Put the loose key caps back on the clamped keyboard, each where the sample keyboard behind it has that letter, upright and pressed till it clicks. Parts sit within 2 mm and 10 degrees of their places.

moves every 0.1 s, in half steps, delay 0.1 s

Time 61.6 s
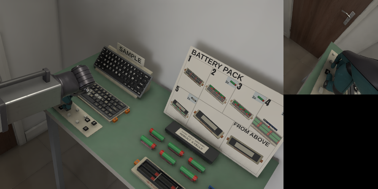C542 R445702446501600499427502568005t518531604i518565605m506536586r491531578l481532570e450646413

R501514498
R500508500
hold
R502500501
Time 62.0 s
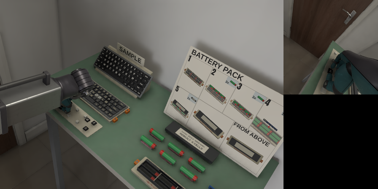C542 R444704446501600499427502568005t518531604i518565605m506536586r491531578l481532570e450649413

hold
Rt500502500i500499500
Rt500505499i501495499
hold
Rt500503500i501495500
Rt500502500i501496499
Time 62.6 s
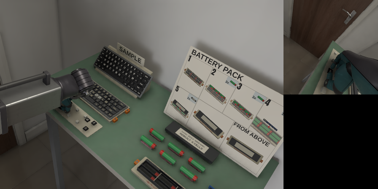C542 R445704446501600499427502568000t518535604i519561604m506536586r491531578l481532570e450649413

Rt500499499i500499499l501500500
Rt500501498i500498498m500499496r500499496l501500497
R503498499i500499499m500498496l502499496
R503494499t500503499i500497499m500498496r500499496
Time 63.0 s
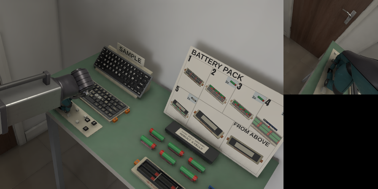C542 R445704446501600499427502568000t518534604i519559603m506536585r491531577l482532569e450649413

R502486501m500498496r500499496l502499496
R501478503500502500500m500499496r500499496
R505482515500516500500m500499496r500499496l501500497
R510490531499532502500m500499496r500499496
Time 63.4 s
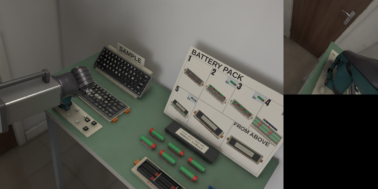C542 R445701446501600499427502569000t518535604i519560604m506533580r492529573l483530564e450646413

R515494548499548502500
R517494559499562502500
R517492565501568503500
R519494566501568503500
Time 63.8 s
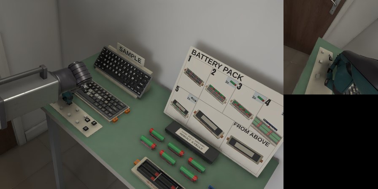C542 R447700456499600497455502589000t518535604i519560604m506533576r492529570l483530562e447645416

R519496566501568503500
R519498566501568503500
R519502566502568501500
R520504564502568501500
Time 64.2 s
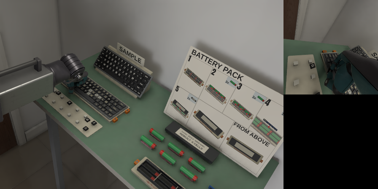C542 R451699470495600498505502600000t518535604i519560604m506533576r492529570l483530562e441644424

R517506565502568501500
R516506563502566501500
R515506554503556499500
R512504538503540499500
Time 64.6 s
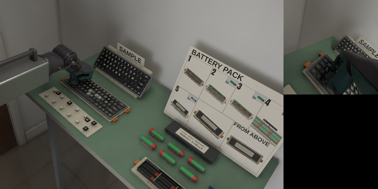C542 R455700484493600502553502585000t518535604i519560604m506533576r492529570l483530562e434646437

R507502522503522499500t500503498i501496498r500500498l501501500
R504500508501508498500
hold
hold
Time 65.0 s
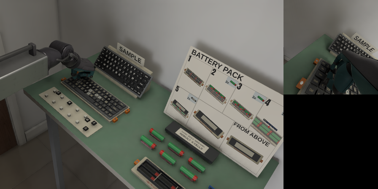C542 R456701490494600504568501573000t518535604i519559604m506533576r492529570l483531561e431646443

R501508498
R501516496
R503512499
hold
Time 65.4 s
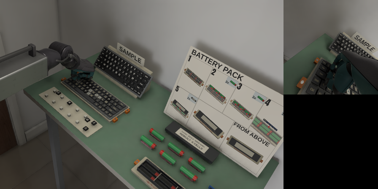C542 R456702490495600504568501573000t518535604i519559604m506533576r492529569l483531561e431648443

hold
hold
Rt500501499i500498499r500500499
Rt500499500i500499500r500500501l500500501
Ri500501500r499500500l499500500
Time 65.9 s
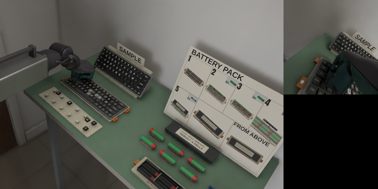C542 R456703490495600504568501573000t518535604i519559604m506533576r492529569l483531561e431648443

Rt500499500r500500499l501500500
Rt500499500i500502500m500500501r500500499l501500500
Rt500496501i499505501m500501503r500501503l500500502
Rt500497500i499504501m500502505r500502505l499501504
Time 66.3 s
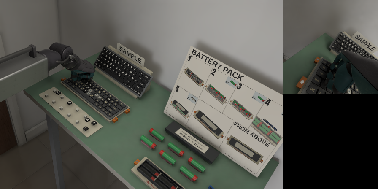C542 R456703490495600504568501573000t518534604i519560604m506533576r492529570l483531561e431648443

Rm500502506r499502505l499501505
Rm500502505r500501504l500501506
hold
R501498498496500505500i500501500m500501503
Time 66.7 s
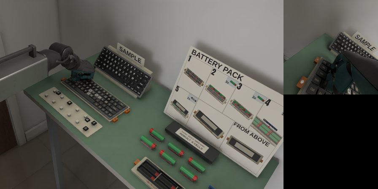C542 R456703490495600504568501573003t518531604i518564605m507535583r491531575l482532567e431648443

R499492496488500511500
R496490494484498516500l500500501
R491490490486498514500m500501501r499500501l500500502
R493498491490500509500
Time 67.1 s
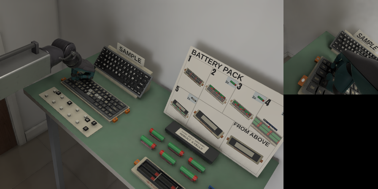C542 R455702489488599497567511573004t518531604i518565605m507535585r492531577l482532569e433645446

R496514494m500501501
R501518498l500501501
hold
hold
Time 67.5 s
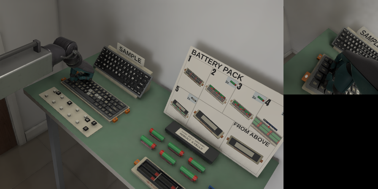C542 R454703488484598493567516572004t518531604i519564603m507536586r491531578l482532570e434645447

Ri499501502
hold
R501496498i499501503
R501480498i499502503
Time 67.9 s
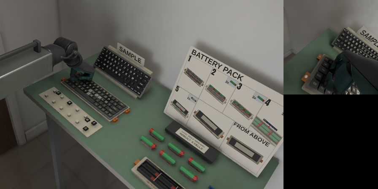C542 R454703488484598493567516572004t518531604i518564604m507537586r491531578l481532570e434645447

R494472492500498500500
R485480478501496496500i500500499
R471488462503494492500
R458494449504494489500
